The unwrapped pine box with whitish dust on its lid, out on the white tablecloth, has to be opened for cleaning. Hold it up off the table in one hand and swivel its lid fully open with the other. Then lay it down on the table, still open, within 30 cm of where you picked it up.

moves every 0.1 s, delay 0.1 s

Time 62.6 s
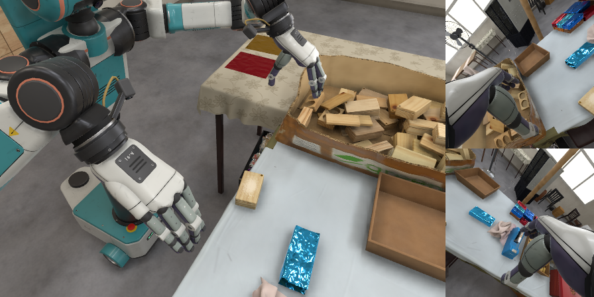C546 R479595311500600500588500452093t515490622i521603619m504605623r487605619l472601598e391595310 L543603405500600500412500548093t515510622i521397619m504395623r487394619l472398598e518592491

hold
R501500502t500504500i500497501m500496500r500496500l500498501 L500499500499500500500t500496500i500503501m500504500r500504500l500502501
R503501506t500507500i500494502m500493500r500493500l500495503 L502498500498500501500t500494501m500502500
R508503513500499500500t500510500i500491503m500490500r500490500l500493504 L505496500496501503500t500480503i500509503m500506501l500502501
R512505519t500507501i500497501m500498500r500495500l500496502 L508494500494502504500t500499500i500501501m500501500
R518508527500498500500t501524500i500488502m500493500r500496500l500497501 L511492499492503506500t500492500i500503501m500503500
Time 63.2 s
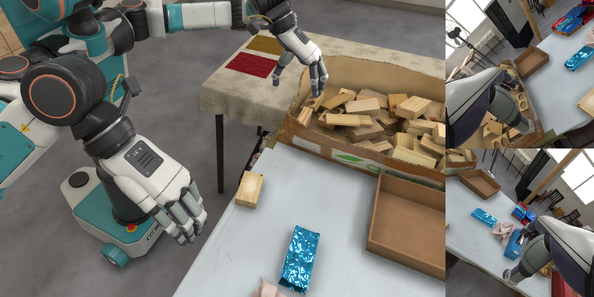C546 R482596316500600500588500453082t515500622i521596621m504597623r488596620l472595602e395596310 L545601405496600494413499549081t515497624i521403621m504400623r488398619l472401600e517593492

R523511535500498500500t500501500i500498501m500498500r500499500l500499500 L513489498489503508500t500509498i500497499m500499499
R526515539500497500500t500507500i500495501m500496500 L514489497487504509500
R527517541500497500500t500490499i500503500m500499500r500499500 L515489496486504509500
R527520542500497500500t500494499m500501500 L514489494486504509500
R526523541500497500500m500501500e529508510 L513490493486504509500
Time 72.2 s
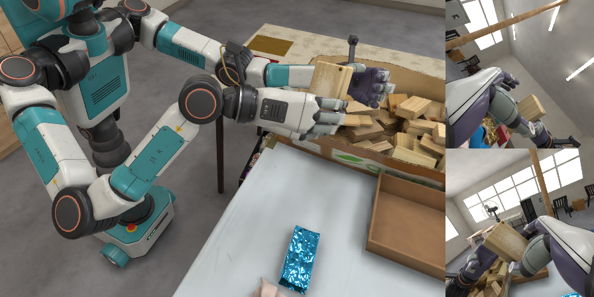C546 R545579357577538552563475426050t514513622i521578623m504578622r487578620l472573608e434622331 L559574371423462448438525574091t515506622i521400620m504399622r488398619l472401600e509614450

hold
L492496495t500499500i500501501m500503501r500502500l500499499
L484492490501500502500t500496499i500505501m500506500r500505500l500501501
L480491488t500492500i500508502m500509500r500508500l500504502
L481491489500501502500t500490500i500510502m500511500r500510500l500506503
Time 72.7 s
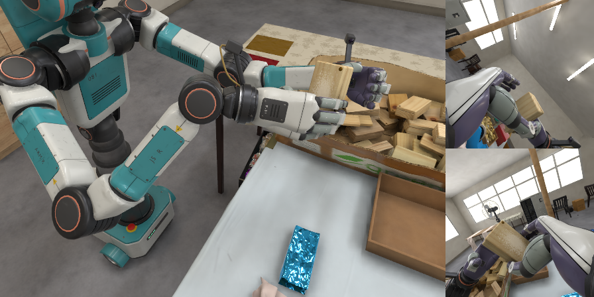C546 R545579357577538552563475426050t514513622i521578623m504578622r487578620l472573608e434622331 L554571367424461448437523574082t515502622i521405621m504405623r488404620l472402600e507620450

Rt501520495 L487493491t500489500m500511500r500511500l500506503
L492496494501500501500t500489500i500508501m500511500r500511500l500505502
L496497498t500491500i500509500m500511500r500511500l501505502
Lt500493500i500510500m500511500r500511500l501507502e501500504
Lt500495500i500511500m500505500r500505500l500506502
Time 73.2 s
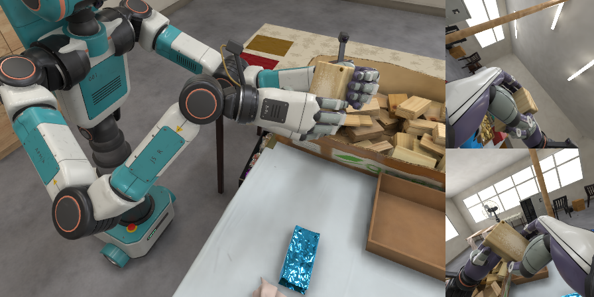C546 R545579357576538552563475426050t514513622i521578623m504578622r487578620l472573608e434622331 L550569364424461448437522575054t515488622i521419623m504420623r488420620l472411604e506622449

Lt500497499i500503500m500502499r500501500l500507502
L498500500t502476495i499510499m500506498r500503499l500508502
Lt504459488i499520497m500512497r500506499l500507502
Lt504456485i499524496m500514496
L499499499t504456483i500529494m501520495r501507499
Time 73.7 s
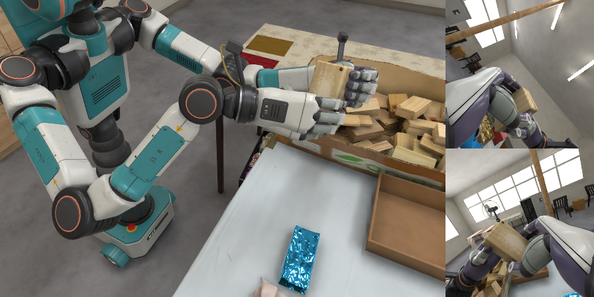C546 R545579357576538552563475426050t515513623i521578623m504578622r487578620l472573608e434622331 L550569365424461448437522575050t515485622i521421623m504420623r487420619l472422607e506622450

Lt504455482i500530494r501508499l500505501
Ll500506501
Lt504454481m500520495
L501499503t504456482i499528494m500519495r500507499
R501499502t500510499i500492500m500497500r500498500 L501499502t503460485i499525495m500517496r500506500
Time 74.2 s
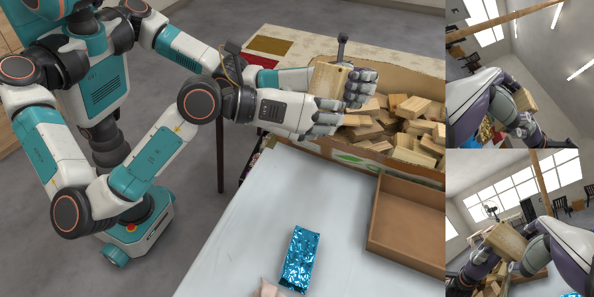C546 R545579357576538552563475426050t515513622i521578623m504578622r487578620l472573608e433622331 L550569364424461448437522575049t516485623i522422623m504421623r488420619l472428608e506622449

R501499500t499500500i500501500m500501500r500501500 Lt502464487i499523496m500516496
Rt500499500l500501500 L500499499t502467489i499521496r500505500
Rr500501500 Lt501469491i499520497m500515497
R498499500500501501500t500500499i500501500m500501500r500501500l500502500 Lt501471491i499519497m500514497
R496498500501501503500t500499500r500502500l500502500 Lt501471492
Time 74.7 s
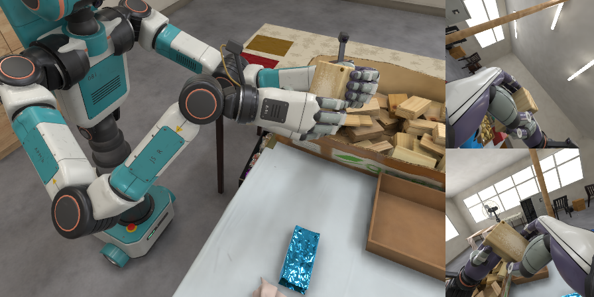C546 R545579357576538552563476426054t515511623i521580623m504580623r487579620l472574608e434622331 L550569364424461448437522575050t516486623i521421623m504421623r487420620l472428608e506621449

R493496497502501503500t500495500i500505500m500505500r500505500l500506499 Lt501472492i499518498
R490494492t500493499i500508500m500508500r500509500l501509498
R493494490t500492499i500511499m500511500r500511500l500513497 Lt500470491i500519497
R500496490t500494500i500509499m500510501r500510500l500514496 Lt500467490i500521497m501515497r501505499
R506499488t500497500m500506500 Lt500465488i500523496m501516496r501506499
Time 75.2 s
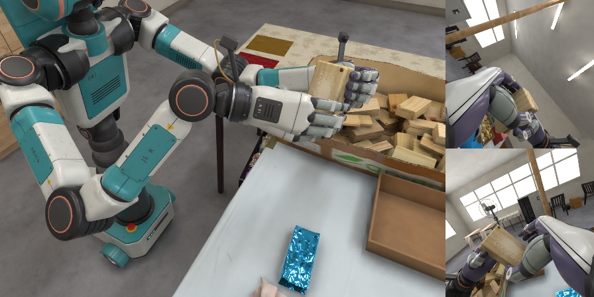C546 R542577353576540552563479425074t515502622i521591622m504591623r487592620l472588605e432620329 L550569364424461448437522575050t516486623i521421623m504421623r487421620l472428608e506621449

R508503485l500506498
R509504481 Li500522496r500505499
R513503476
R518499473 Lt500466489i500521497m500515496
R522494472e511482501
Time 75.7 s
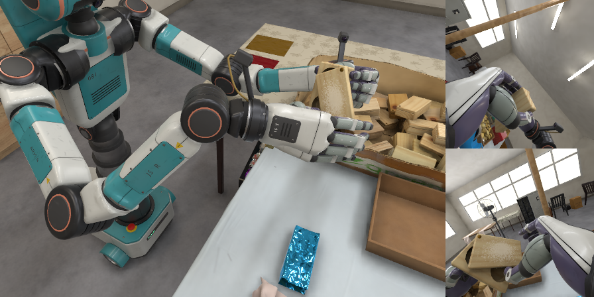C546 R549578341576540552563479425078t515501622i521593622m504594623r487594620l472594602e434617329 L550569364424461448437522575049t516486623i521422623m504421623r487421619l472428608e506621449

R525486475 Lt500467490
R525478478
R525472485 Lt499468490i500520497m501514497r501504500
R523467491
R519464499
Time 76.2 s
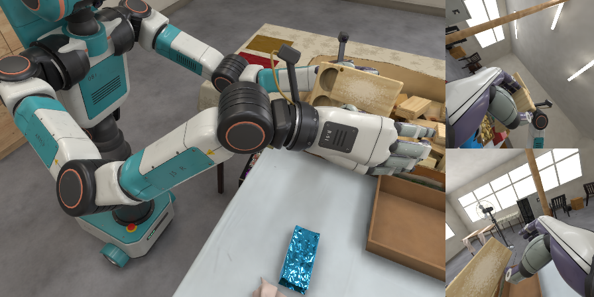C546 R563566331575540552563479425078t515501622i521593622m504594623r487594620l472594602e445601334 L550569364424461448437522575050t515486623i521422623m504421623r488420619l472428608e506621449

R515462507
R510464513 Lt501469491i499519497
R505467518
R501473519
R498478518
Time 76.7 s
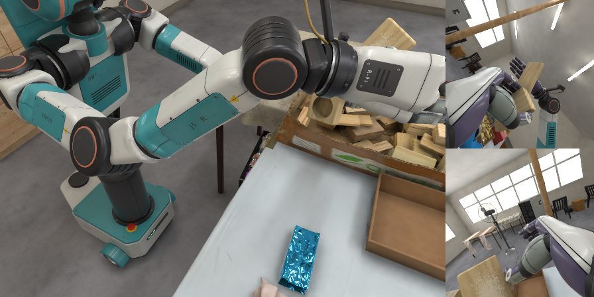C546 R568548338576540552563479425078t515501622i521593622m504594623r487594620l472594602e452586342 L550569364424461448437522575050t514486623i521422623m504421624r488420620l472428608e506621449

R496485515
R496490511
R496494504
R494496496
R488500492e491503488 L500499501
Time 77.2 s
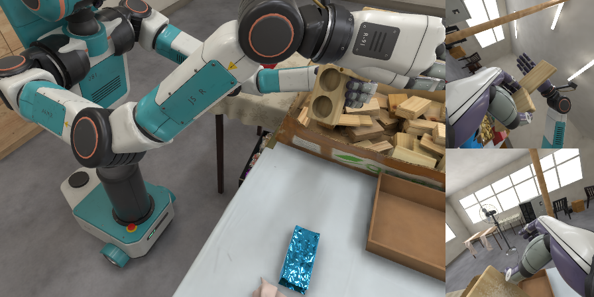C546 R566544341576540552562479425078t515501622i521593622m504594623r487594620l472594602e452585342 L550569364424461448437522575050t515486623i521422623m504421624r488420620l472428608e506622449

R482508493
R475519499
R467528507 L499499500
R463536513
R464540516
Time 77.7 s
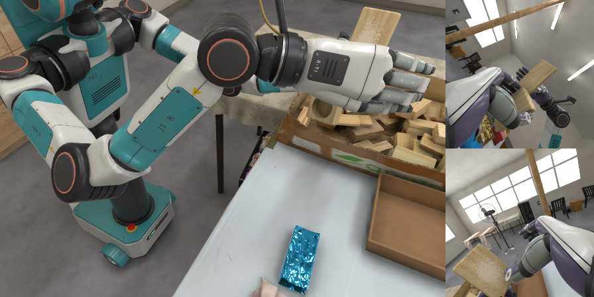C546 R551555342576539551562478424078t515501622i521594622m504594623r487594620l472594602e440600330 L550569364424461448437522575050t515486623i521422623m504421624r488420620l472428608e506622449

R468541521
R472542524
R481535522
R492523515 L499499500t502469491r499505500
R500512510
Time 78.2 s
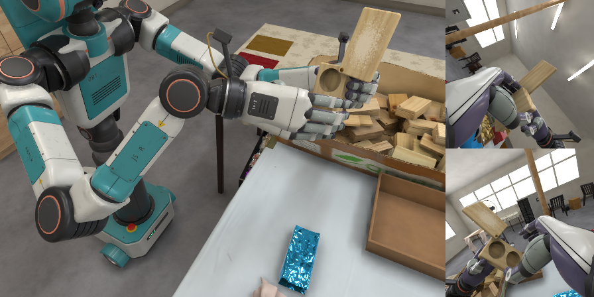C546 R539574352576539551562478425078t515501622i521594622m504594623r487594620l472594602e430618327 L550569364424461448437522575050t515486623i521422623m504421624r488420620l472428608e506622449

R501505506
R500502503e498498499
hold
hold
hold
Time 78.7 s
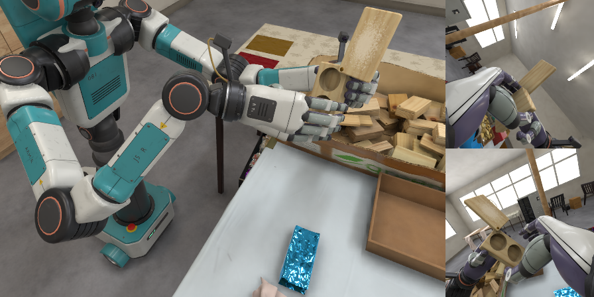C546 R540576354576540552562479425078t515501622i521594622m504594623r487594620l472594602e430618327 L550569364424461448437522575050t515486623i521422623m504421624r487421620l472428608e506621449

hold
R506502504t500503500i500497501m500496500r500498500l500497501
R512505509t500507500i500493501m500493500r500495500l500494502
R514506510t500510500i500490501m500490500r500492500l500492503
R510504508499500500500t500511500i500489500m500489500r500490500 L499499501
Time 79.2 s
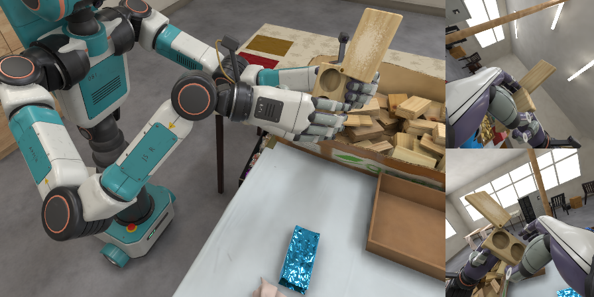C546 R544578357576540552563479425065t515507622i521587623m504587623r487590620l472588604e433619329 L550569365424461448437522575050t515486623i521422623m504421624r487421620l472428608e506622449

R505502504t500509500i500489500m500489500r500490500l500494502
R502501501500500500500t500506500i500490500m500489500r500490500l500493502 L500499499
R500499499t501499500i500499500m500501500r500494499 L499498500
R499499500t501507499i500497500m500501499
Rt501517498i499494500m500500499r500497499 L499499500
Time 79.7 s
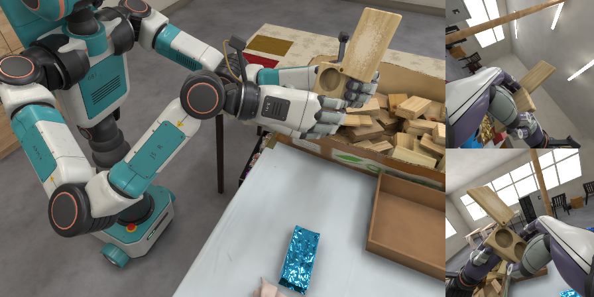C546 R545579357575540552563478425053t515511622i521579623m504580623r487578619l472579607e434619330 L550569364424461448437522575050t516486623i521422623m504422624r487421620l472428608e506621449

Rm500497499r500498500
Rt500520496i499487499m500491499l500498500 L499499501t499477495i500514499m500511498r501504499
Rl500495501 Lt500492499i500505500m500504499r500501500
R499500501l500495501 L499499502t500501500i500499500m500499500r500499500
Rm501493499 Ll500499500
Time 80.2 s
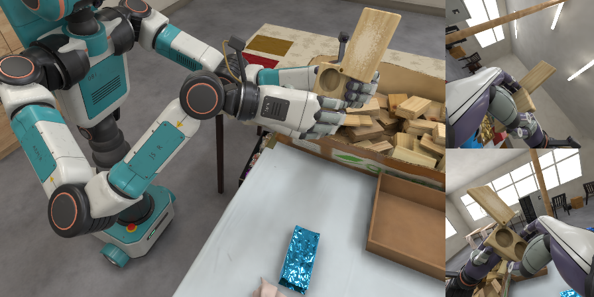C546 R545579358575540552563478425051t515513622i521578623m504579623r487579620l472575608e434619330 L550569364424461448437522575052t515488623i521421623m504421624r487420620l472428608e506621449

Li500499500m500499500r500499500l500498500
R497499498 L503501503t500501500r500499500
R493499496 L508503508t501503500i500498500m500497500r500497500l500496500
R486500492 L514502518t501506499i500494500m500494499r500494500l500491498
R481502489499500501500 L518498527t500506499i500491499m500492499r500491500l501491498
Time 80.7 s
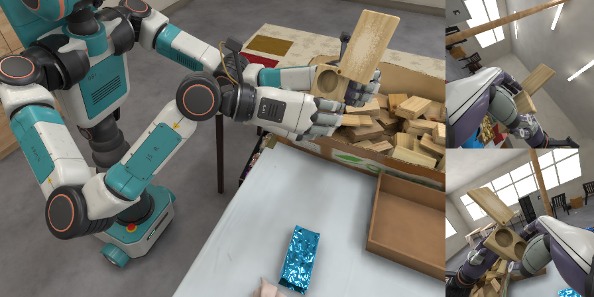C546 R542579356576540552563478425050t515513622i521579623m504579623r487579620l472574608e431620328 L553570368424461448437522575060t516491623i521417623m504416623r487416620l472423607e507620451

R480505490495499505500 L516490533t499506499i500490498m500491499r500490500l501489497
R482509493491497509500 L510482536t499507500i500490498m500491500r501490500l500488496
R484515496489496513500 L503475537t500507500i500491498m500492500r501491500l500491497
R485521498488497514500 L499473533t500505500i500495499r500495499l499492497
R488527500488497514500 L497479524i500499500r500499499
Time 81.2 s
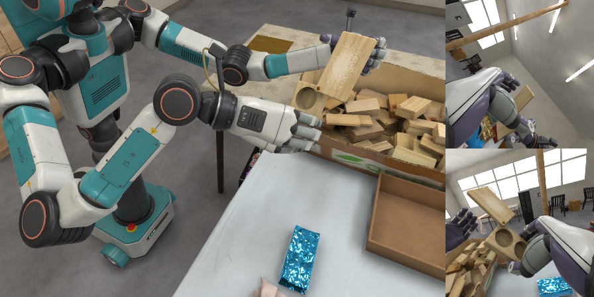C546 R533587352565560547570478431050t515513622i521579623m504579623r487579620l472574608e424616323 L558560387424461448437522575083t515501622i521402621m504404623r488402620l472407603e511619461

R490532502488496515500e495492494 L497486514e504500512
R493535505488496514500e498494496 L499494506e502500507
R494538506488497514500
R496540508488497514500 Ll500499500
R498542509488497513500 L499499500
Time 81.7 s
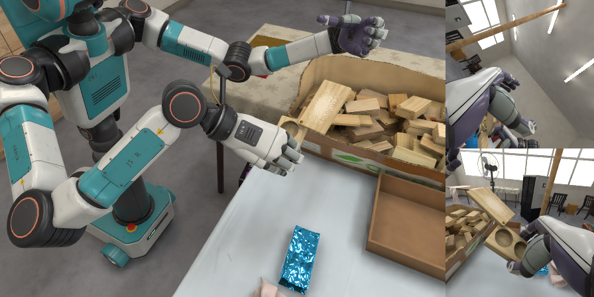C546 R528608354543584534579484440050t515513622i521579623m504579623r487579620l472574608e423614322 L558557391424461448437522575084t515502622i521403621m504403623r488403619l472404602e512619465

R500544510489497513500
R500544509489497513500
R501545510489497513500
R502545509489497513500e512504509
R502546509489497513500e514503510
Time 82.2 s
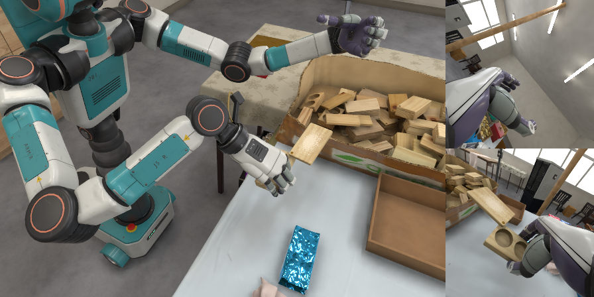C546 R528634358519597516585492448050t515513622i521579623m504579623r487579620l472574608e429618326 L558557391424461448437522575084t515502622i521403621m504403623r488403619l472404601e512619465

R502544508489497512500
R502541507490497511500
R502536506491498510500t499519496i501487499m500493499r501497500
R500532504495499506500
R500527502
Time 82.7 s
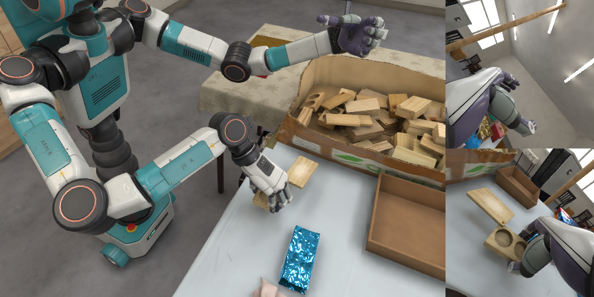C546 R528655361499600500588500452051t515513622i522578623m504579623r488579620l472574608e435622332 L558557391424461448437522575084t515502622i521403621m504403623r488403619l472404601e512619465

R500518501
R500510501
R500506501
R499504500
R499502500
